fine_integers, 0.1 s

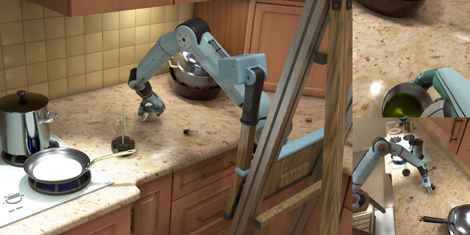R 864 -43 945, 34 1 -94, -25 -96 -10, 70, tips 15 4 124, 24 89 125, 6 89 125, -10 40 59, -21 40 54. Camera -617 1159 1810, 67 -62 -42, -66 -75 6
86444,-4349,94500,-30150,4049,-5269,7027,1493,376,12432,2406,8930,12523,585,8876,12481,-953,4002,5947,-2107,3961,5408

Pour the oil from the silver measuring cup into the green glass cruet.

86395,-4245,94770,-30152,3986,-5258,5575,1567,1878,12426,2316,8019,12532,564,8310,12429,-957,4058,5772,-2101,4050,5247
